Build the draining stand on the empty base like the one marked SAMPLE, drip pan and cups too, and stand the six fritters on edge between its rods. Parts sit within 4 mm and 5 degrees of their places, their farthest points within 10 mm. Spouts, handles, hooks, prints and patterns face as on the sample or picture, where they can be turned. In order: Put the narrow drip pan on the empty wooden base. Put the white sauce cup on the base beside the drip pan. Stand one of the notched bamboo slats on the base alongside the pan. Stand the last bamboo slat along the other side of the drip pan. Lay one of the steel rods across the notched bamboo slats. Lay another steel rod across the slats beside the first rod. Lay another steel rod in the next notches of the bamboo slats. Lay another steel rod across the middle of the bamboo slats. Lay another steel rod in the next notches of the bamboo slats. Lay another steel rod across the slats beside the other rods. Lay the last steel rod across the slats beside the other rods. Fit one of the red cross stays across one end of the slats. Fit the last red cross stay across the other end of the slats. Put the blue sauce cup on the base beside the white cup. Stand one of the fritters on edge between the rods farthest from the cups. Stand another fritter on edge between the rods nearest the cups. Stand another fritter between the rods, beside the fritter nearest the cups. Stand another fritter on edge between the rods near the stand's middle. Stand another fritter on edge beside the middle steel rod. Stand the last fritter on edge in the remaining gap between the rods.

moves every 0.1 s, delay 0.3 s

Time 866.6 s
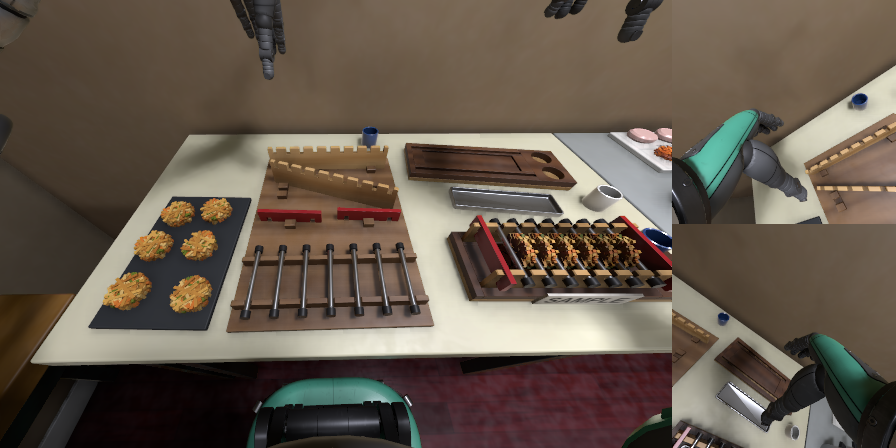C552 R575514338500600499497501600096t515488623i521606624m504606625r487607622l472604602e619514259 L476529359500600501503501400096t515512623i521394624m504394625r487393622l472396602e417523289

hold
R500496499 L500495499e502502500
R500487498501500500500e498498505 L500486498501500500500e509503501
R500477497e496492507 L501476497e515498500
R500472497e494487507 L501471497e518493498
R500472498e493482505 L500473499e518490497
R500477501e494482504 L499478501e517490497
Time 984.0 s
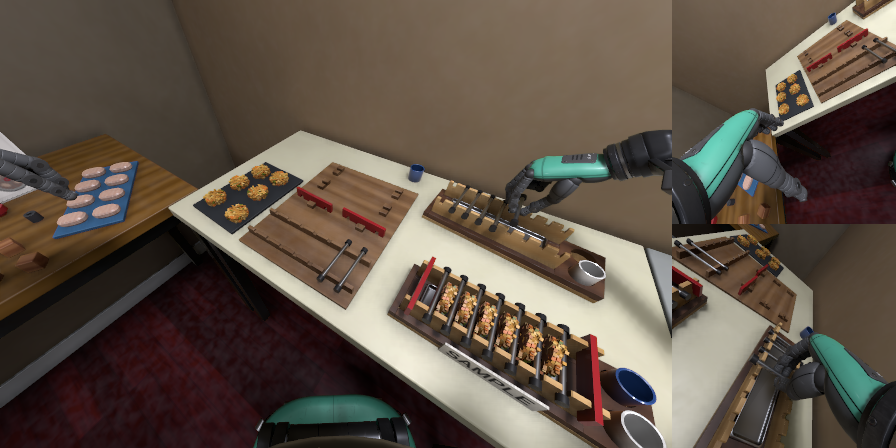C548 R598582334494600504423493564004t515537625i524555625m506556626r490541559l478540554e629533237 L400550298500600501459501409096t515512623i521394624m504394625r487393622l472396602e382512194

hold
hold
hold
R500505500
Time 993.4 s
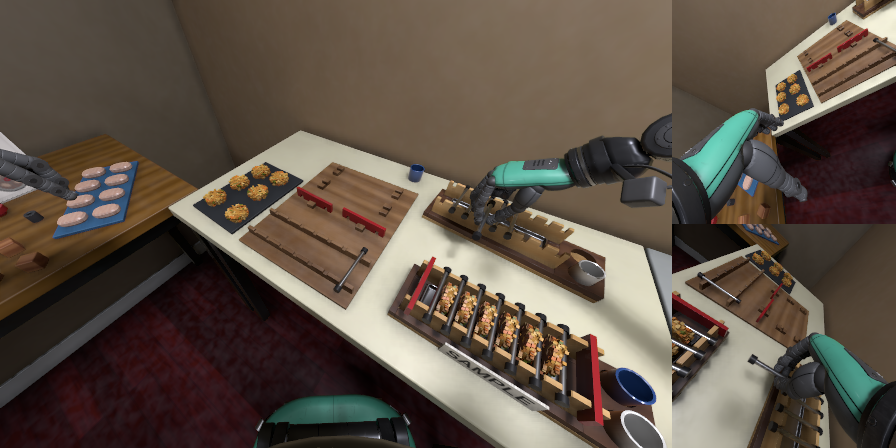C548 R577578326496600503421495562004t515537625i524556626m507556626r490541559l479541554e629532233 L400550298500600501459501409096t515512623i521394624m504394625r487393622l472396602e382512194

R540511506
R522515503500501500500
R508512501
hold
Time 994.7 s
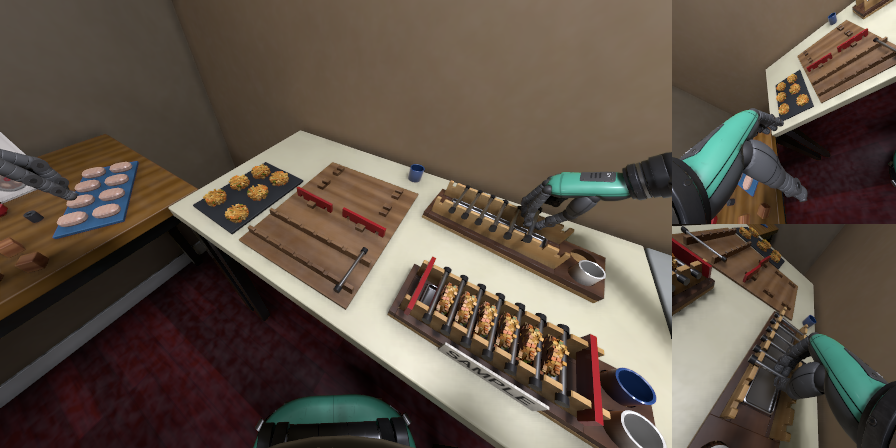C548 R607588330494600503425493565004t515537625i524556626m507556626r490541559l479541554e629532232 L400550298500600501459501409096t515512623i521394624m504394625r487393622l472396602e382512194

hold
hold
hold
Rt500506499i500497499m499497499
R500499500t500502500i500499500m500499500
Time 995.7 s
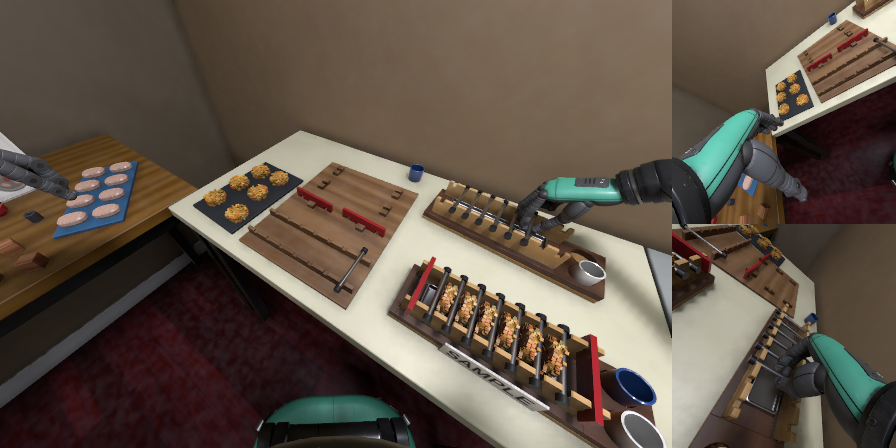C548 R607590330494600503425493565007t515536625i524557626m507558626r490541559l479541554e629532232 L400550298500600501459501409096t515512623i521394624m504394625r487393622l472396602e382512194

Rt500495500r500500502l500498503
Rm500503499l500499504
R500498500i500501499r500500502l500499504
R500489500r500500502l501499503
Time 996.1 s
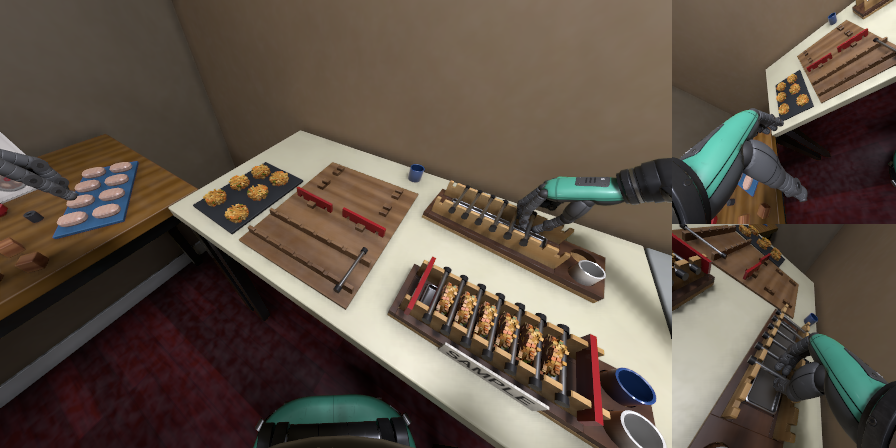C548 R607589330494600503425493565012t515534625i524560626m507560626r490541559l478541554e629532233 L400550298500600501459501409096t515512623i521394624m504394625r487393622l472396602e382512194

R497478499t500500499r500500502l500500501
R483475497m499500500r500500502l501500501
R467478494499499499500r500500502
R453486491499498499500r500500502
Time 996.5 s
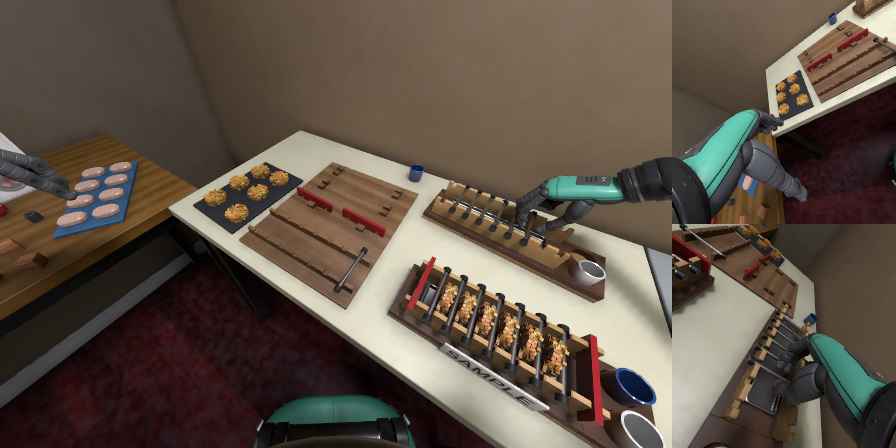C548 R607588330494600503425493565018t515530625i523563625m507563625r490541562l478539558e629532232 L400550298500600501459501409096t515512623i521394624m504394625r487393622l472396602e382512194

R446492490499498499500
R442497490500498499500
R442497490500497499500
R442497490
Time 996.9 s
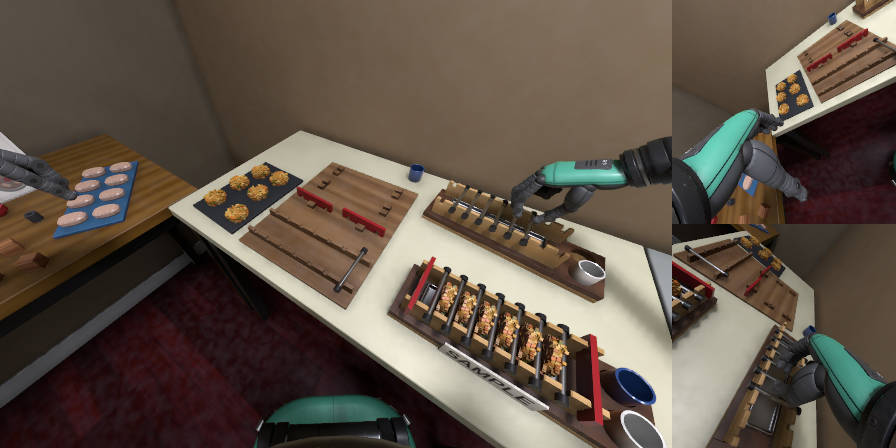C548 R596579328495600503424494565018t515530624i523563625m506563625r490541565l479539559e629531231 L400550298500600501459501409096t515512623i521394624m504394625r487393622l472396602e382512194

R443496490499498500500
R442497490499498500500
R443499490499497499500
R443502490e494506532
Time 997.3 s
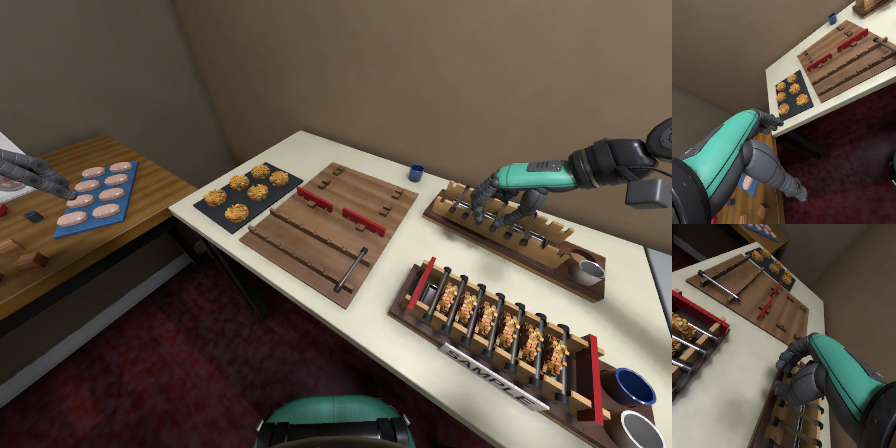C548 R573578324497600502422496562018t515530624i523563625m506563625r490541565l479539559e629531234 L400550298500600501459501409096t515512623i521394624m504394625r487393622l472396602e382512194

R443503490500498499500e492504534
R442504490500498499500
R443508489499498499500
R444512490500498500500
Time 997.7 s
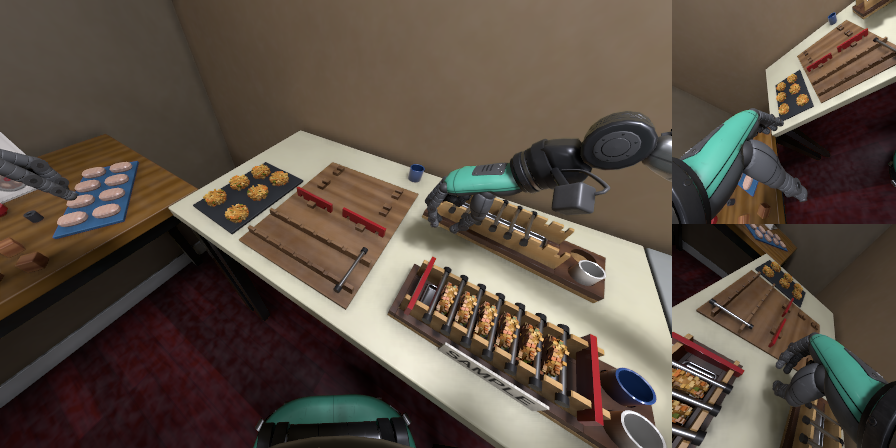C548 R547578320498600501420498560018t515530624i523563625m506563625r490541565l479539559e626535248 L400550298500600501459501409096t515512623i521394624m504394625r487393622l472396602e382512194

R445516490500498500500
R446519490500498499500e472512543
R450520491500498499500
R462518494
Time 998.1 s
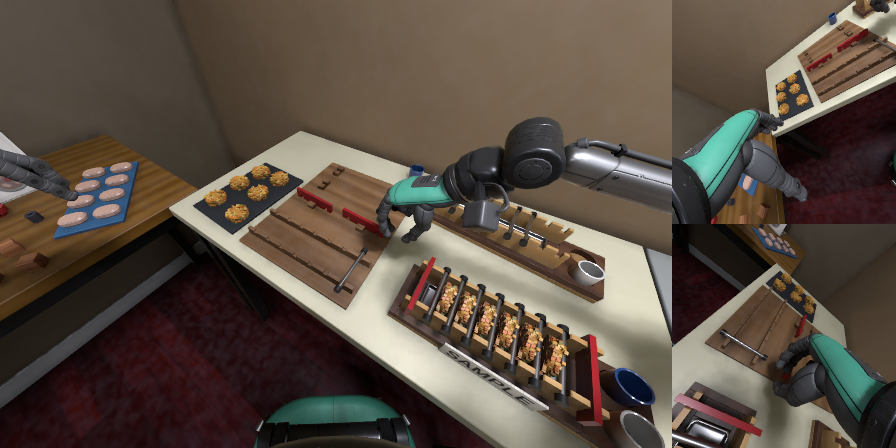C548 R524582316499600500418499557018t515530624i523563625m506563625r490541565l479539559e619540266 L400550298500600501459501409096t515512623i521394624m504394625r487393622l472396602e382512194

R475515496500499500500
R488509498
hold
hold
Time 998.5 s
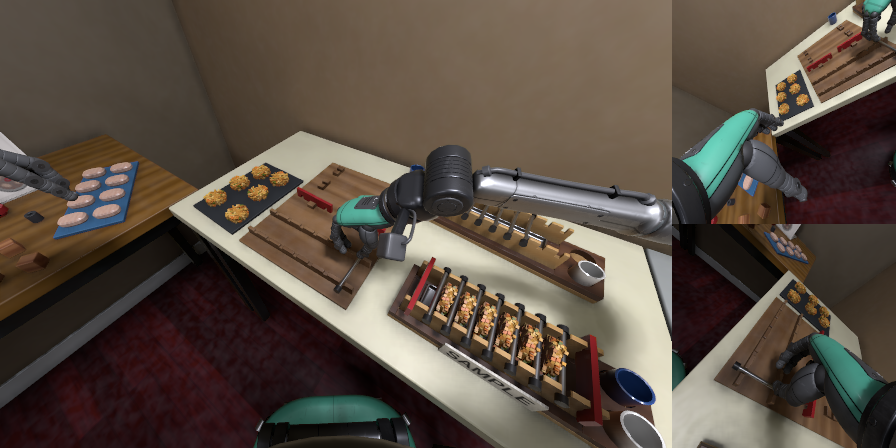C548 R508589313501600500417501555018t515530624i523563625m506563625r490541565l479539559e610543277 L400551298500600501459501409096t515512623i521394624m504394625r487393622l472396602e383512194

hold
hold
R505502496
R510505493
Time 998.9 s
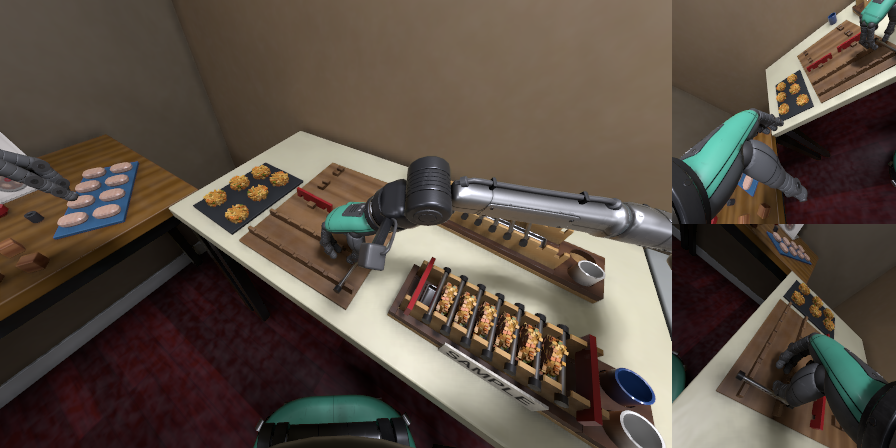C547 R505591312501600500416501555018t515530624i523563625m506563625r490541565l479539559e607545279 L400550298500600501459501409096t515512623i521394624m504394625r487393622l472396602e382512194

R513510492
R512513493
R507514496
R502513498
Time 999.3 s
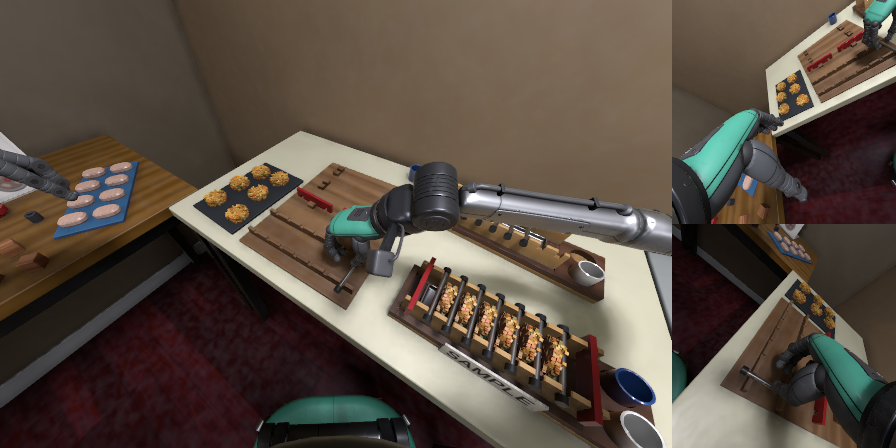C548 R508593310501600500416501555018t515530624i523563625m506563625r490541565l479539559e610545276 L400551298500600501459501409096t515512623i521394624m504394625r487393622l472396602e382512194

R500509500
hold
hold
hold
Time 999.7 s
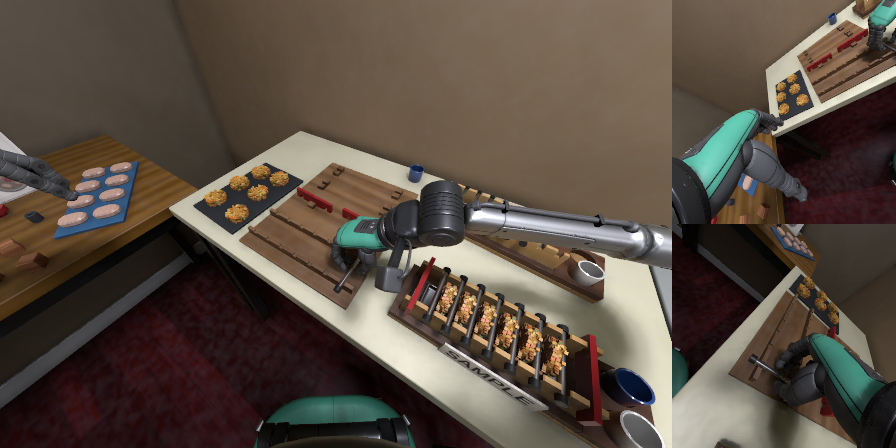C548 R509598309501600500416501555018t515530624i523563625m506563625r490541565l479539559e612547274 L400551298500600501459501409096t515512623i521394624m504394625r487393622l472396602e382512194

hold
R500499500
hold
R500499500
R500499500
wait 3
Rt500504500i500496500m500496500
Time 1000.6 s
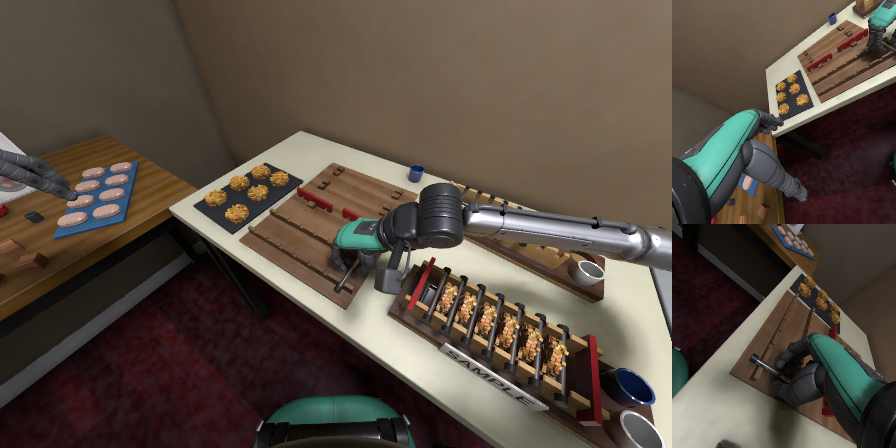C548 R509598309501600500416501555018t515530624i523563625m506563625r490541565l479539559e612547274 L400551298500600501459501409096t515512623i521394624m504394625r487393622l472396602e382512194

hold
Ri500496500m500496500
Rt500503500i500496500m500496500
Rt500503500i500496500m500496500
Rt500503500i500496500m500496500
Rt500503500i500495500m501500500
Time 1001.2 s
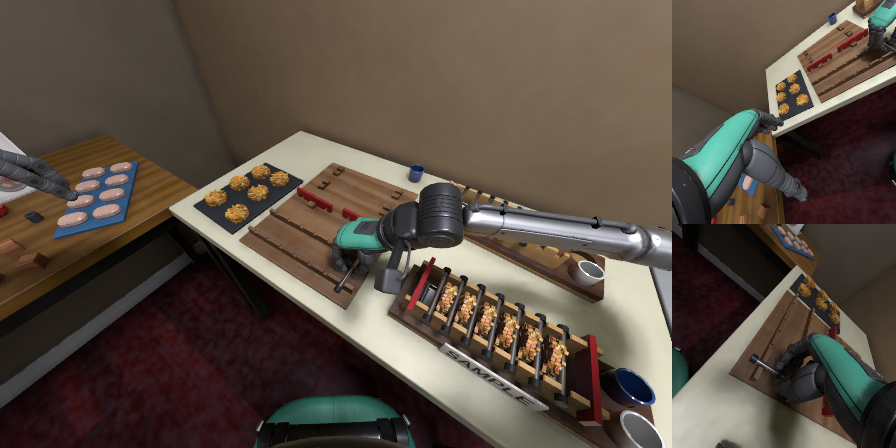C548 R509598309501600500416501555011t515534624i523560625m506559625r490541565l479539559e612547274 L400551298500600501459501409096t515512623i521394624m504394625r487393622l472396602e382512194

Rt500501500i500499500m500499500
Rt501505499i499498499m500497499r500500499l500500499
Rt501505498m500497498r500500497l500500497
Rt501506498i499496498m500496498
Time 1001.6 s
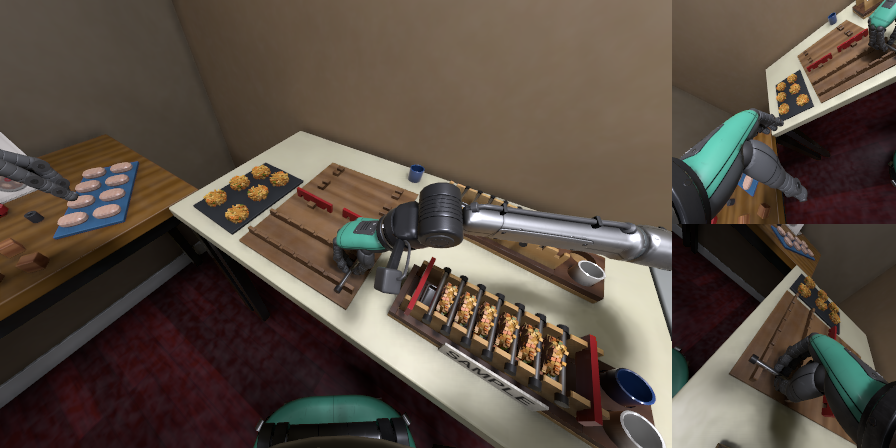C548 R509598309501600500416501555006t515536624i524556626m506557626r490541565l479539559e612547274 L400551298500600501459501409096t515512623i521394624m504394625r487393622l472396602e383512194

Rr500500497
Rt500505499i500496499r500500497l500500498
Rl500501498
hold
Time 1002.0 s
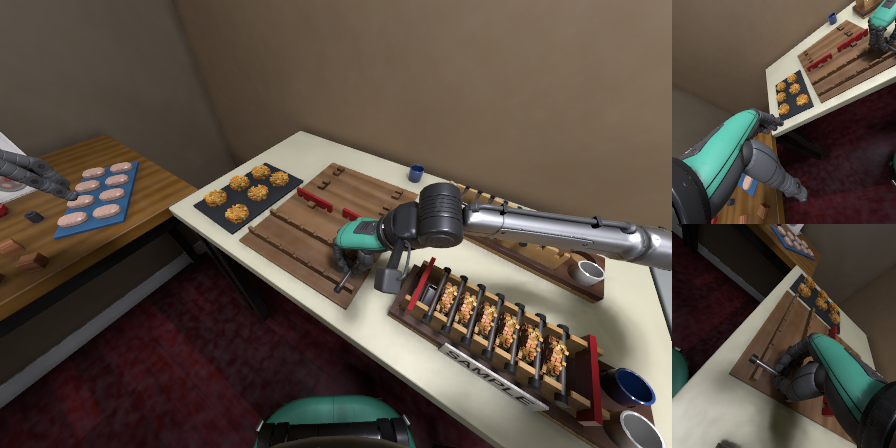C548 R509598309501600500416501555005t515537624i523556625m507556625r490541563l479539557e612547274 L400551298500600501459501409096t515512623i521394624m504394625r487393622l472396602e382512194

Rr499501498l500501498
hold
hold
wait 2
R501489499
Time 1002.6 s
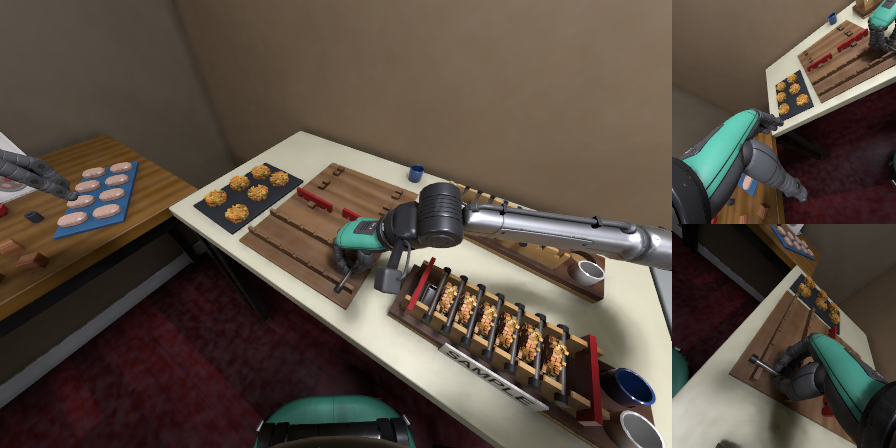C548 R509598309501600500416501555005t515537624i524556626m507556625r490541559l478541553e612547274 L400551298500600501459501409096t515512623i521394624m504394625r487393622l472396602e382512194

R505477500
R517468502500501501500
R532467505
R544469507500502501500
R550472508
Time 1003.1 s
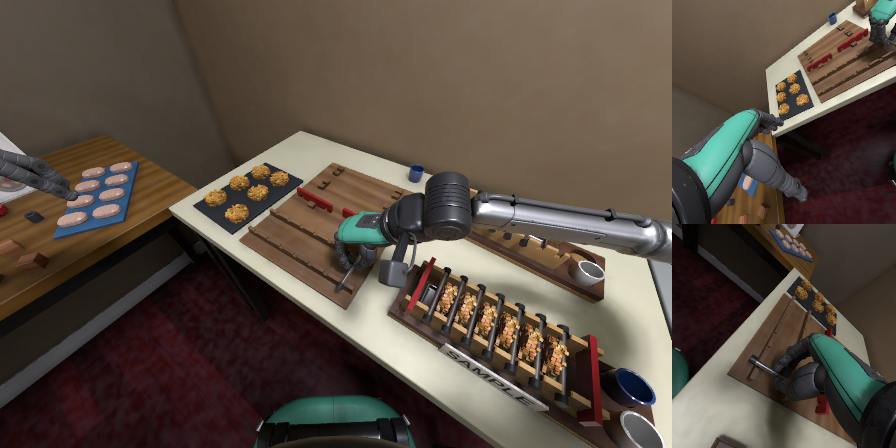C548 R511593309501600500416501555005t515536624i524556626m507556625r490541559l478541553e612546273 L400551298500600501459501409096t515512623i521394624m504394625r487393622l472396602e383512194

R554477508501502501500
R556481509
R558489509500502501500
R559496510
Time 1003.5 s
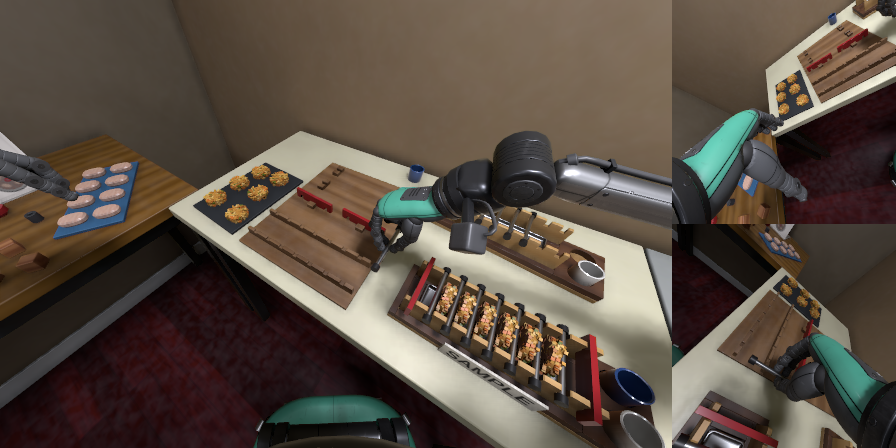C547 R528581312499600500418499557005t515536624i524556626m507556625r490541559l478541553e621539261 L400550298500600501459501409096t515512623i521394624m504394625r487393622l472396602e382512194

R559501510500502500500
R559501510501502500500t501506498m500497499
R559502509
R559503509500501501500e502497477
